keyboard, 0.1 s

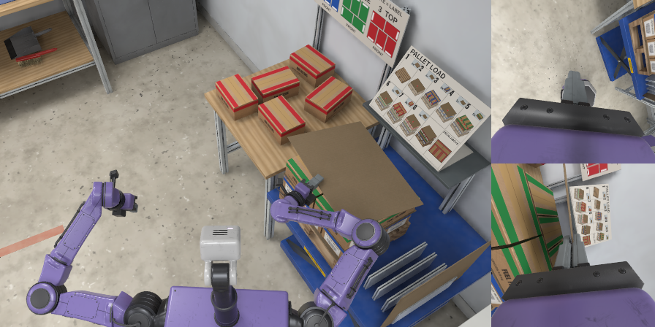R 246 1378 950, 68 13 72, 13 -99 6, 7. L -411 1351 819, 21 92 33, 98 -18 -12, 0. Base. Camera 1705, -1 80 60, 100 2 0

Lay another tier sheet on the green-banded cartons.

R> a4 f16 i1 l1 x7
